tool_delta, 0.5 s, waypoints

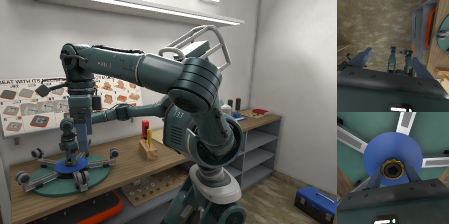R -531 548 1029, 0 100 1, 73 0 -68, 59. L -218 206 514, 0 100 0, -26 0 96, 110. Base. Camera 1408, 0 25 97, 100 -1 0

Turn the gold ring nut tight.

R501500500500500406508 L500500500 B500500500
